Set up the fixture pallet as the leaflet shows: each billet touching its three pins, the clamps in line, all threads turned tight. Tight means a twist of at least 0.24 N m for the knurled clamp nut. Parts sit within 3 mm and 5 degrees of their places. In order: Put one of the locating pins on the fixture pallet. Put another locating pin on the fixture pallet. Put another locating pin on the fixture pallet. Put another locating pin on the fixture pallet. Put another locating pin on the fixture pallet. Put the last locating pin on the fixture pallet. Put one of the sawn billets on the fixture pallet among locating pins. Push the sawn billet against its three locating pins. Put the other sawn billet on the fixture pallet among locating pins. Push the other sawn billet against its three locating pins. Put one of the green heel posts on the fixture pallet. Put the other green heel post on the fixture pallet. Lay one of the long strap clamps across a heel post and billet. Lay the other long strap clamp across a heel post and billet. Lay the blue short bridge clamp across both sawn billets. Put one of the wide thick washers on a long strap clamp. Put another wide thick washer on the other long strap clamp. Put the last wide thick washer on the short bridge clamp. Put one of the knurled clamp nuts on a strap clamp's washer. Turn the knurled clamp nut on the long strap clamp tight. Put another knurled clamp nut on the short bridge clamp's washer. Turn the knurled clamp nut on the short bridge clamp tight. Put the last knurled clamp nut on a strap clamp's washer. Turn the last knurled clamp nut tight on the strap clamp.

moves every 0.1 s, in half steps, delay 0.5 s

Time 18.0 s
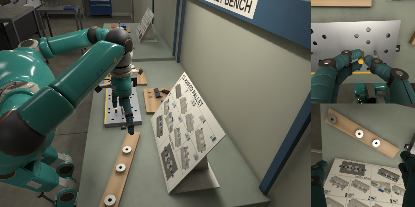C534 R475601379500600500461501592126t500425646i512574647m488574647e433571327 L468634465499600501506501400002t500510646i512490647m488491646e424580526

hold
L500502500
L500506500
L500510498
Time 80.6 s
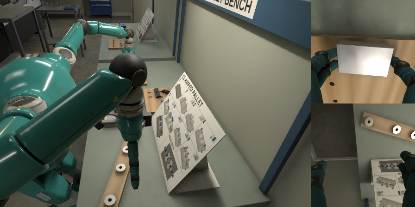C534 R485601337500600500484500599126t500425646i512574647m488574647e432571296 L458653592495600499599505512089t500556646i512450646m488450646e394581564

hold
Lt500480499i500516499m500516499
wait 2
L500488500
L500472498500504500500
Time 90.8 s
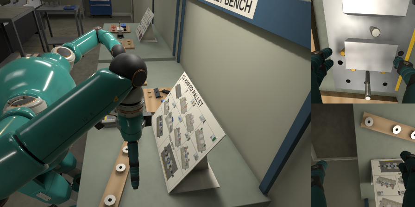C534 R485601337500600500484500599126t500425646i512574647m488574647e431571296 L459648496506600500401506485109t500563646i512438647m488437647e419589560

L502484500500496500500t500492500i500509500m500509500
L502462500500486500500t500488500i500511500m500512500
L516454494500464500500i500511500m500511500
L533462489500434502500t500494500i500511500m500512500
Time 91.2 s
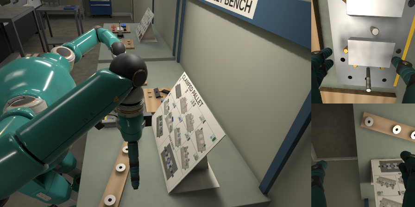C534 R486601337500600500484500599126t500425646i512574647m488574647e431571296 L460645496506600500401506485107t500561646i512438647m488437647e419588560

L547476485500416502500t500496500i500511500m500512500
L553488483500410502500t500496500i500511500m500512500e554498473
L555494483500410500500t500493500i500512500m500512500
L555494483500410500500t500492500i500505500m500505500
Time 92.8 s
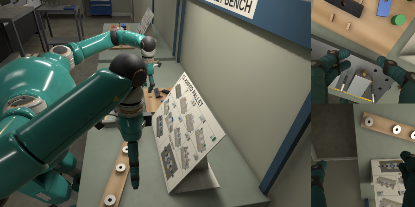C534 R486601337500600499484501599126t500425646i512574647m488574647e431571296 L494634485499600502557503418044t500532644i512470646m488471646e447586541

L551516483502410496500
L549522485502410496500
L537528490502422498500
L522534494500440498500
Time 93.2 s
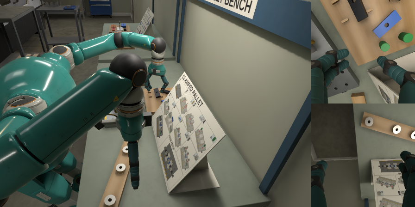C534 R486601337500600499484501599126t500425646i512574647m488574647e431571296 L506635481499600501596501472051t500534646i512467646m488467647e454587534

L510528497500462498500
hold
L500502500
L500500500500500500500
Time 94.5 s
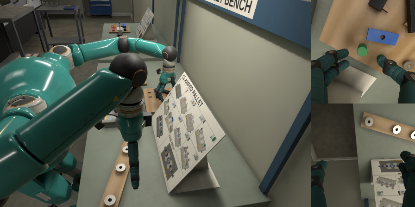C534 R486601337500600500484500599126t500425646i512574647m488574647e431571296 L518643477500600500582500557048t500533646i512467646m488468647e461591524

Lt500495500i500506500m500506500
Lt500495500i500506500m500506500
Lt500495500i500506500m500506500
L500500500t500495500i500506500m500506500
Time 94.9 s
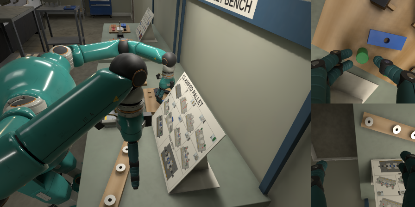C534 R486601337500600500484500599126t500425646i512574647m488574647e431571296 L518651477500600500582500557035t500526646i512474647m488475647e461595525

Lt500495500i500506500m500501500
Lt500497499i500502499m500503499
Lt500493497i500505497m500506497
Lt500490495i500507496m500509496
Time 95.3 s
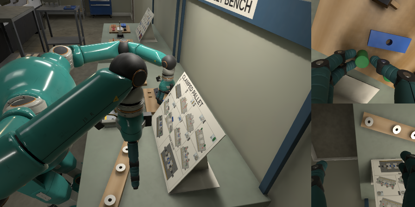C534 R486601337500600500484500599126t500425646i512574647m488574647e431571296 L518653477500600500582500557022t500520646i512481647m488482647e461596525

Li500507497m500508497
Lt500490496i500508497m500508497
Li500508498
hold
hold
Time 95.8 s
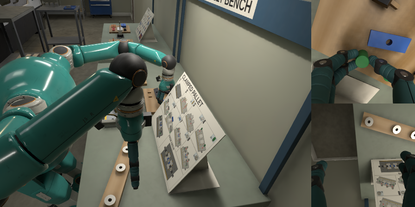C534 R486601337500600500484500599126t500425646i512574647m488574647e431571296 L518653477500600500582500557016t500517646i512484647m488484647e461596525

L500484500t500490496i500508497m500509497
L500464500500502500500t500489496
L496432496500510500500i500509497
L483406490500520500500e496448500
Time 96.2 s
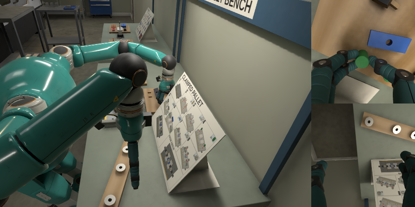C534 R486601337500600500484500599126t500425646i512574647m488574647e431571296 L518654477500600500582500557015t500517645i512484646m488485647e461596525

L459398476500526500500e489444507
L432412462500530500500e485450511
L409442449500532500500e485466513
L394470440500532502500
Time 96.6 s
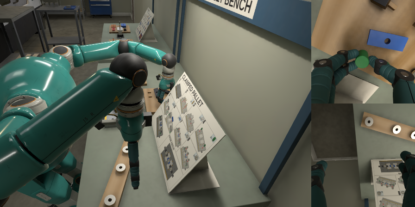C534 R486601337500600500484500599126t500425646i512574647m488574647e431571296 L519650478500600500583500556015t500517645i512485647m488485647e461595525

L387490437500532502500
L387496437498532502500
L387504435498530502500
L389512436498530502500
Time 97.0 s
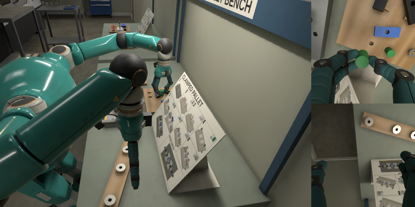C534 R486601337500600500484500599126t500425646i512574647m488574647e431571296 L510631473501600500591499541015t500517645i512485647m488485647e459584526

L404538445500530502500
L424566457500526502500
L457580476498514502500
L485574493
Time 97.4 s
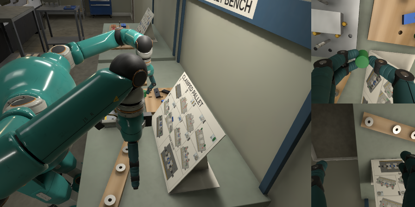C534 R486601337500600500484500599126t500425646i512574647m488574647e431571296 L483627458501600500599499515015t500517645i512485647m488485647e458581527

L498546500
L502516500500500500500
hold
L500498500
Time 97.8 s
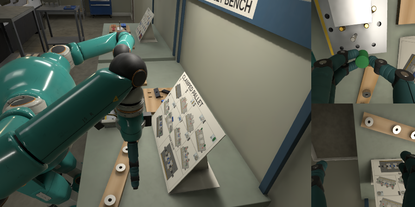C534 R485601337500600500484500599126t500425646i512574647m488574647e431571296 L466635449501600501600499496015t500517645i512485647m488485647e461584522

hold
hold
L500502500
L498506500
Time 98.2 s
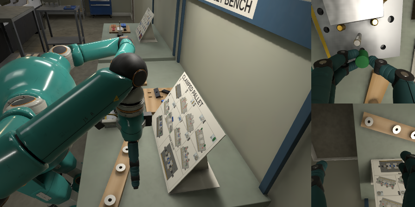C534 R486601337500600500484500599126t500425646i512574647m488574647e431571296 L464645448500600500600500495015t500517645i512485647m488485647e462590522

L498510500
L498512502
L498510502
L498510500
L500508500
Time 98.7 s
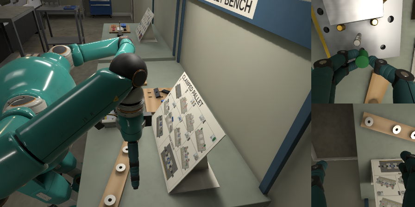C534 R486601337500600500484500599126t500425646i512574647m488574647e431571296 L464645448500600500600500495015t500517645i512485647m488485647e462591522

L502508500
L502508500
L500510500
L500510500
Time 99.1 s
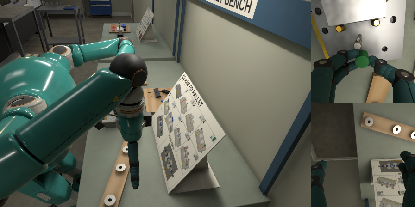C534 R486601337500600500484500599126t500425646i512574647m488574647e431571296 L464648448500600500600500495015t500517645i512485647m488485647e462592522

L500508500
L500504498
L500502498
hold
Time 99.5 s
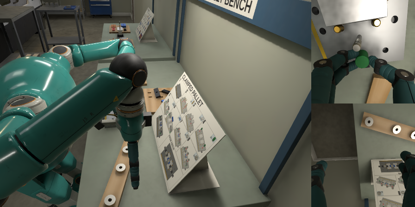C534 R486601337500600500484500599126t500425646i512574647m488574647e431571296 L464650448500600500600500495015t500517645i512485647m488485647e462593522

hold
Lt500491497i500508497m500507498
Lt500496499i500503499m500503499
Lt500501500i500499500m500499500
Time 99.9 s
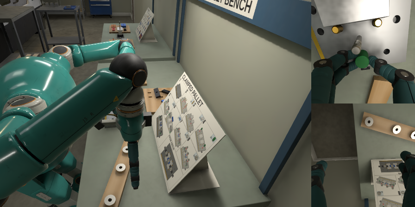C534 R486601337500600500484500599126t500425646i512574647m488574647e431571296 L464651448500600500600500495015t500517645i512485647m488485647e462594522

Lt500502500i500498500m500498500
Lt500503500i500497500m500497500
Lt500503500i500496500m500496500
Lt500510500i500489500m500489500
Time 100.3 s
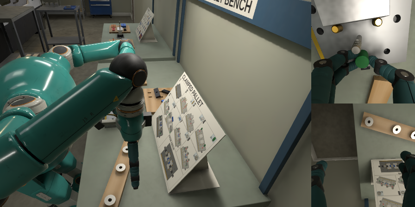C534 R486601337500600500484500599126t500425646i512574647m488574647e431571296 L464651448500600500600500495015t500517645i512485647m488485647e462594522

Lt500510500i500489500m500488500
Lt500508500
hold
hold
hold
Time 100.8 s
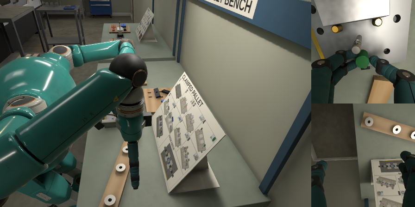C534 R486601337500600500484500599126t500425646i512574647m488574647e431571296 L464651448500600500600500495022t500520646i512481647m488482647e462594522

L500498500
L500482500
L502462502e498470500
L517438514500492500500
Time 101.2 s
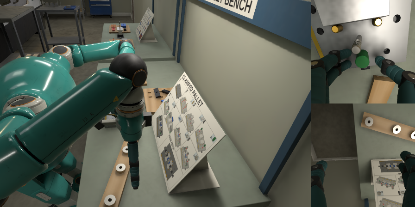C534 R486601337500600500484500599126t500425646i512574647m488574647e431571296 L464651448500600500600500495043t500531646i512471647m488470647e462594522

L539420532500482500500
L565434554500474500500
L585466570500472502500
L598488577500472502500
L603496572500474500500
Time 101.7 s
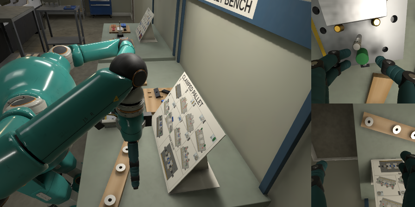C534 R486601337500600500484500599126t500425646i512574647m488574647e431571296 L464647448500600500600500495044t500531646i512470647m488470647e462591522

L609500564502474498500
L614502555502472498500
L619502543502472498500
L622504532502472498500
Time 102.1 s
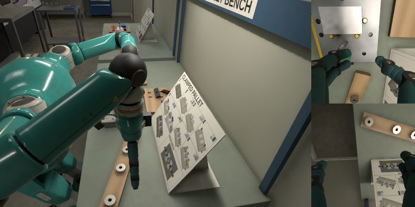C534 R485601337500600500484500599126t500425646i512574647m488574647e431571296 L477635458500600500599500511044t500531646i512470647m488470647e457585530

L621512525502474498500
L614524519502474498500
L588538514502478498500
L555554507502482498500
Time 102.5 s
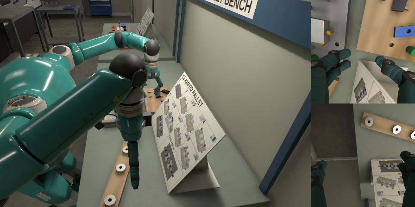C534 R485601337500600500484500599126t500425646i512574647m488574647e431571296 L500634472500600500595501531044t500531646i512470647m488470647e456586531

L526546503
L510520499502496496500
L502502498
hold
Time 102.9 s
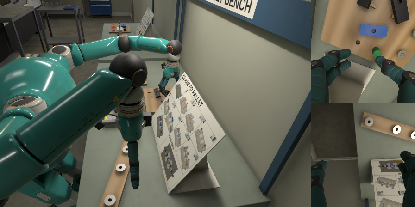C534 R486601337500600499484501599126t500425646i512574647m488574647e432571296 L526636478499600499587501549044t500531646i512470647m488470647e464588518

L500502500500500500500
hold
L500504498t500494500i500505500m500506500
L500512498
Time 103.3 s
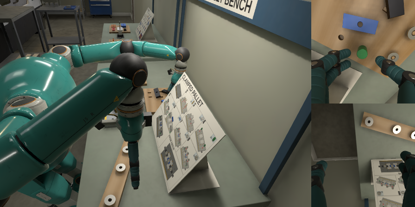C534 R486601337500600499484501599126t500425646i512574647m488574647e432571296 L533644479500600500582500557044t500531646i512470647m488470647e466592512

L500522498t500494500i500505500
L500532498t500494500i500505500m500506500
L502534500t500494500i500505500m500506500
L502530500t500494500i500505500m500506500
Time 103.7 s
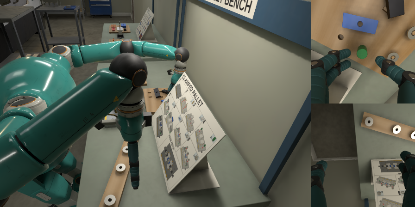C534 R486601337500600500484500599126t500425646i512574647m488574647e431571296 L533644479500600500582500557043t500531646i512471647m488470647e466592512

L500522500t500494500i500505500m500506500
Lt500494500i500505500m500506500
Lt500499500i500505500m500506500
Lt500498499i500501499m500502499
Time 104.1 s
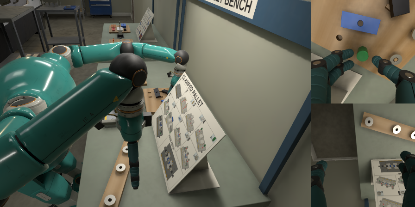C534 R486601337500600500484500599126t500425646i512574647m488574647e431571296 L533650479500600500582500557028t500523646i512477647m488478647e467595512

Lt500494497i500503498m500504498
Lt500489496i500506498m500506497
L500500500t500487495i500508497m500509496
Lm500509497
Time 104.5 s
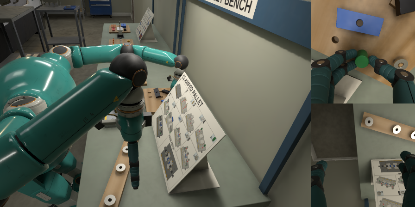C534 R486601337500600500484500599126t500425646i512574647m488574647e431571296 L533654479500600500582500557018t500517646i512482647m488483647e467597512

Lt500489496i500509497
hold
hold
L500484500
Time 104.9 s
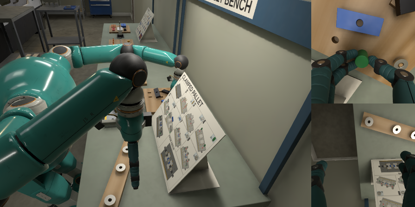C534 R486601337500600500484500599126t500425646i512574647m488574647e431571296 L533654479500600500582500557016t500516645i512483646m488484647e467597512

L498466500
L494432503500502500500
L485408508500506500500
L460400520500508500500
L431412533498508502500
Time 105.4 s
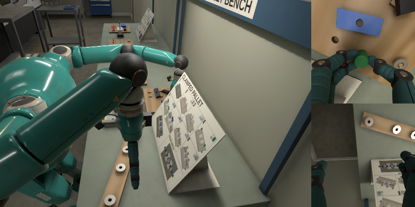C534 R486601337500600500484500599126t500425646i512574647m488574647e432571296 L533653479500600500582500557015t500516645i512483646m488485647e467596512

L408440545498508502500e443464594
L393468553500508502500
L385488555500508502500
L383498555500508502500
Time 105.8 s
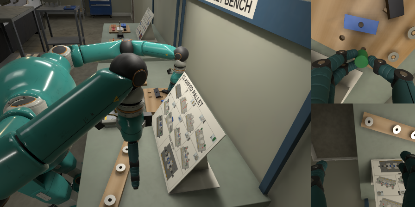C534 R486601337500600500484500599126t500425646i512574647m488574647e431571296 L531638480501600500584499555015t500515645i512483646m488485647e464588517

L383502555498510502500
L383500555498510502500
L383500556498508502500
L383500555500508502500
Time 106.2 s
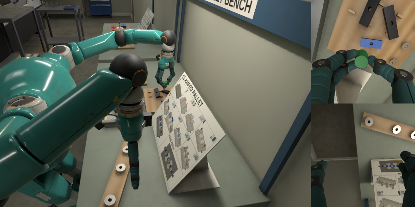C534 R486601337500600500484500599126t500425646i512574647m488574647e431571296 L510627490501600500587499549015t500515645i512483646m488485647e450582537

L381504556500508502500
L385512553498508502500
L402540548498508502500
L425566537500508502500
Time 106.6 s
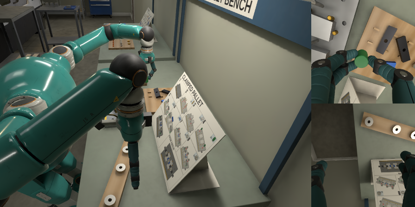C534 R486601337500600500484500599126t500425646i512574647m488574647e431571296 L486627502501600500590499543015t500515645i512483646m488485647e429581554

L458578520
L485572508
L498544500
L500516500
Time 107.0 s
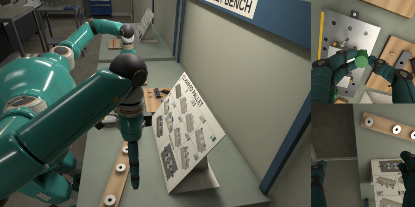C534 R485601337500600500484500599126t500425646i512574647m488574647e431571296 L461629513501600500592499538015t500515645i512483646m488485647e401576562

hold
hold
hold
L502504498
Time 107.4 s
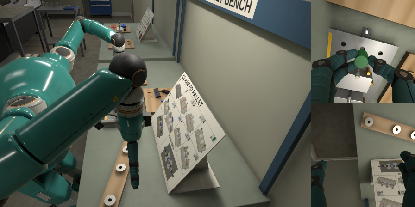C534 R485601337500600500484500599126t500425646i512574647m488574647e431571295 L453643517500600500594500535015t500515645i512483646m488485647e395577563

L502508498
L500512498
L500510500
L500510500
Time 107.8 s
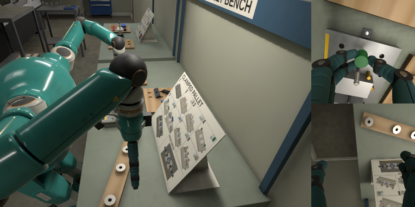C534 R486601337500600500484500599126t500425646i512574647m488574647e431571296 L453645517500600500594500535015t500515645i512483646m488485647e395577563

L500510500
L500508500
L500508500
L500508500
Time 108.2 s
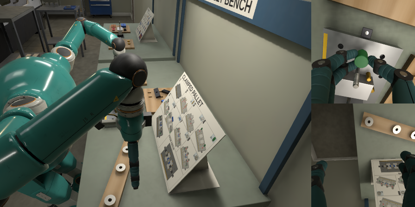C534 R486601337500600500484500599126t500425646i512574647m488574647e431571296 L453647517500600500593500535015t500515645i512483646m488485647e396578563

L500510500
L500510500
L500508500
hold
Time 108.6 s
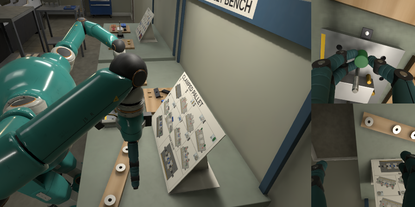C534 R486601337500600500484500599126t500425646i512574647m488574647e431571296 L454649517500600500594500535015t500515645i512483646m488485647e396578563

hold
Lt500490496i500508498
Lt500495499i500504499m500504499
Lt500501500i500500499m500499500
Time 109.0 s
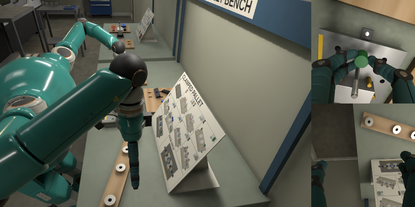C534 R486601337500600500484500599126t500425646i512574647m488574647e431571296 L454651517500600500593500535015t500515645i512483646m488484647e397579563

Lt500502500i500498500m500498500
Lt500502500i500497500m500497500
Lt500503500i500496500m500496500
Lt500509500i500491500m500491500
Li500494500
Lm500495500
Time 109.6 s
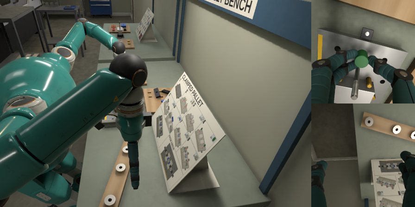C534 R486601337500600500484500599126t500425646i512574647m488574647e431571296 L454651517500600500594500535016t500516646i512483646m488484647e397579563

hold
hold
L500498500
L500494500
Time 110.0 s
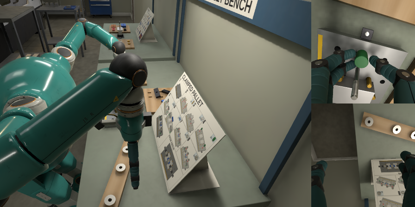C534 R486601337500600500484500599126t500425646i512574647m488574647e431571296 L454651517500600500593500535026t500521646i512478646m488479647e397579563

L500482500
L500470500
L500472500
L500486500
hold
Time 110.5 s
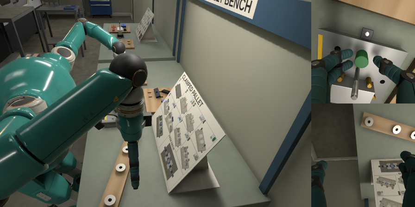C534 R486601337500600500484500599126t500425646i512574647m488574647e431571296 L454651517500600500593500535036t500527646i512474646m488474647e397579563

hold
L502474500502506502500t500505500i500496500m500496500
L510448497504518502500t500513500i500487500m500487500
L539446492508544501500t500520500i500480500m500480500e552500493
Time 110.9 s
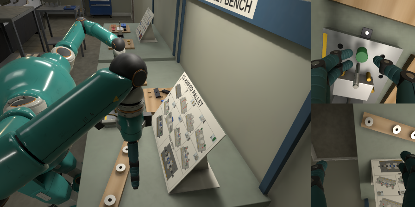C534 R486601337500600500484500599126t500425646i512574647m488574647e431571296 L454646517500600500594500535036t500527646i512474646m488474647e396578563

L569460487514570503500t500525500i500475500m500475500
L589474483518584500500t500524500i500473500m500474500
L595490483518584498500m500481499
L593496485518584494500t500512499
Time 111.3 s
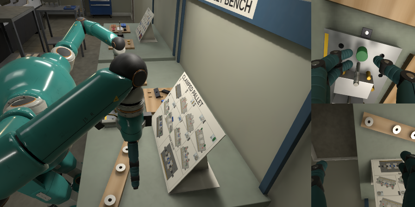C534 R486601337500600500484500599126t500425646i512574647m488574647e432571296 L454644517500600501594500534038t500528646i512473647m488473647e396577563

L593500485517584490500
L593506485515586487500
L591516485513586487500t500500499e533516487
L585532488511584485500t500499500e518518494
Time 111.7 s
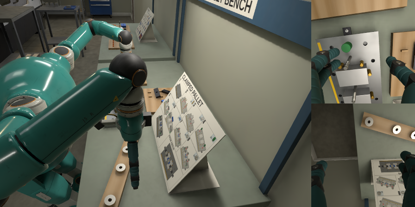C534 R486601337500600499484501599126t500425646i512574647m488574647e431571296 L466635515501600510599500489092t500555646i512446647m488446648e412579561

L575546491508582483500e504522502
L548556497504568483500
L522554500503550488500
L504532502501526492500
